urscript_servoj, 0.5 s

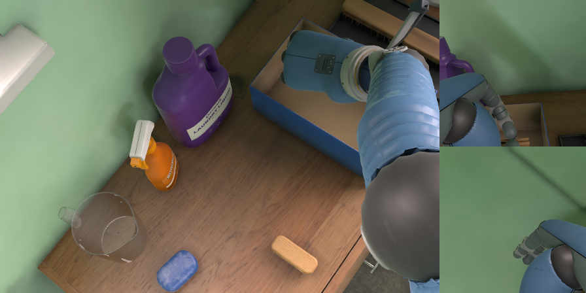R joints 131 99 49 135 15 29 -20, 645 -401 470, 66 75 -9, 74 -67 -7, 154, tips 26 -17 196, 37 167 199, 7 168 200, -22 168 194. L joints 116 -12 39 88 65 39 -33, 735 -166 121, 11 -35 -93, -95 -31 1, 0, tips 30 -57 176, 34 -87 179, 11 -72 102, -18 -69 91. Torso joints 331. Camera 446 335 1162, 32 -21 -92, -79 -60 -13
servoj([2.2915, 1.7282, 0.8469, 2.3612, 0.2656, 0.5018, -0.3409]) # right
rq_move(0) # right
set_thumb([0.026, -0.017, 0.196]) # right
set_index([0.037, 0.167, 0.199]) # right
set_middle([0.007, 0.168, 0.200]) # right
set_ring([-0.022, 0.168, 0.194]) # right
servoj([2.0170, -0.2019, 0.6763, 1.5432, 1.1291, 0.6785, -0.5696]) # left
rq_move(255) # left
set_thumb([0.030, -0.057, 0.176]) # left
set_index([0.034, -0.087, 0.179]) # left
set_middle([0.011, -0.072, 0.102]) # left
set_ring([-0.018, -0.069, 0.091]) # left
set_torso([0.331])

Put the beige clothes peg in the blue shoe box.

servoj([2.2917, 1.7290, 0.8476, 2.3623, 0.2655, 0.5003, -0.3415]) # right
servoj([1.7965, -0.2216, 0.7241, 1.4177, 1.0063, 0.8027, -0.5707]) # left
set_thumb([0.030, -0.062, 0.174]) # left
set_index([0.035, -0.082, 0.177]) # left
set_ring([-0.018, -0.068, 0.091]) # left
